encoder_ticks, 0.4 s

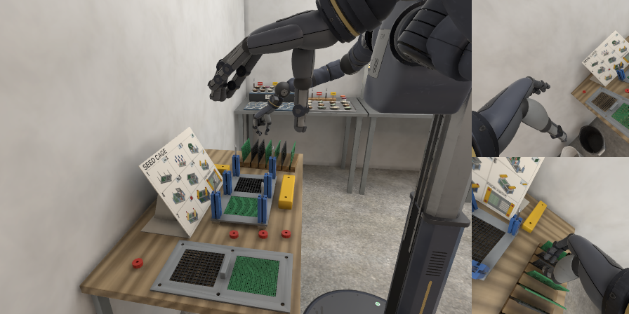R joints 10 69 -31 92 55 -41 24, 484 -465 195, -9 3 -100, 99 -7 -9, 14, tips 15 32 124, 24 61 125, 6 61 125, -10 40 66, -22 39 60. L joints -60 60 89 122 104 -66 -14, 359 470 551, 29 -9 -95, -91 27 -30, 96, tips 15 12 123, 21 -106 124, 4 -106 125, -13 -107 122, -28 -104 102. Torso joints 909. Base. Camera 305 863 647, 22 -89 -40, -97 -22 -3
2160,2829,1693,3092,2679,1580,2325,14,15,32,124,24,61,125,6,61,125,-10,40,66,-22,39,60,1367,2727,3059,3436,3229,1297,1888,96,15,12,123,21,-106,124,4,-106,125,-13,-107,122,-28,-104,102,909,0,0,2048

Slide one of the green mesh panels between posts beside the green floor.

2152,2811,1673,2923,2812,1671,2127,14,15,32,124,23,61,126,6,62,125,-10,40,67,-21,39,60,1367,2727,3059,3436,3228,1297,1888,96,15,12,123,21,-106,124,4,-106,125,-13,-107,122,-28,-104,102,909,0,0,2048
